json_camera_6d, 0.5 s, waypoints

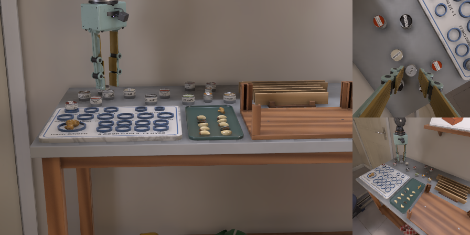R -217 -118 1804, 1 96 29, -63 23 -74, 46. Camera 472, -1 -96 -29
{"arm": {"position": [-0.217, -0.118, 1.804], "rotation": [0.779, 0.171, -0.603, -0.627, 0.234, -0.743], "gripper": 0.046}}

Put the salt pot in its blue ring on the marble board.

{"arm": {"position": [-0.216, -0.090, 1.813], "rotation": [0.779, 0.171, -0.603, -0.626, 0.240, -0.742], "gripper": 0.046}}
